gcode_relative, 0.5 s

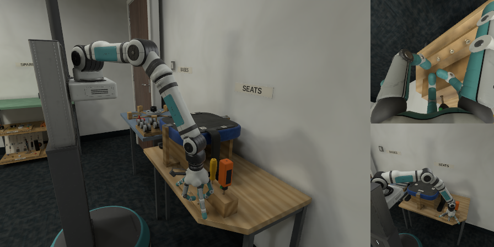R 382 -514 59, 8 0 -100, 100 0 8, 19, tips 0 -17 133, 113 -37 129, 10 14 132, -10 14 133, -110 -36 132. Base. Camera -3 -1123 608, 45 84 -30, 88 -47 1

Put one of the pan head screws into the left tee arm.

G91 G1 X18.4 Y0.1 Z-25.8 A0.0 B0.0 C0.0 S18.7
